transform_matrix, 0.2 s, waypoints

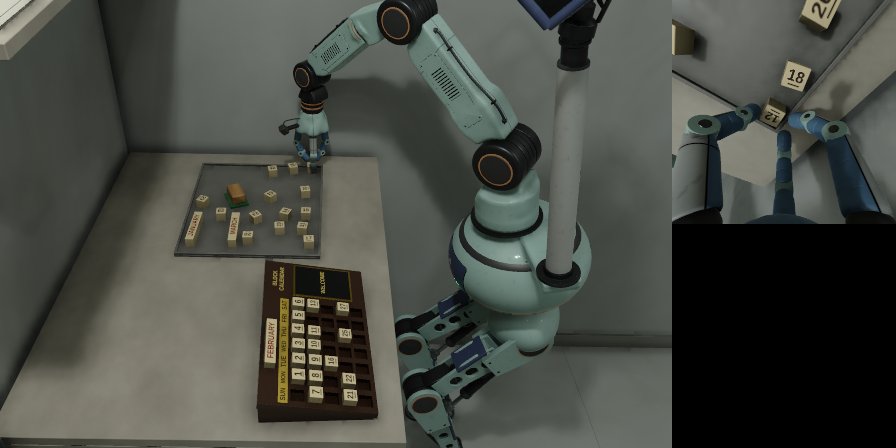R 380 -341 41, 0 -1 -100, 3 -100 1, 29, tips 0 -38 147, 13 7 147, -13 8 147. Base. Camera 443 1186 960, -7 -80 -60, -100 7 2
matrix: 1.000 0.026 0.002 0.380 0.026 -1.000 -0.009 -0.341 0.002 0.009 -1.000 0.041; gripper: 0.029; thumb: 0.000 -0.038 0.147; index: 0.013 0.007 0.147; middle: -0.013 0.008 0.147
base: 0.000 0.000 0.000

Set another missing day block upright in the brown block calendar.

matrix: 1.000 0.026 0.003 0.381 0.026 -1.000 -0.010 -0.341 0.003 0.010 -1.000 0.034; index: 0.012 0.007 0.147
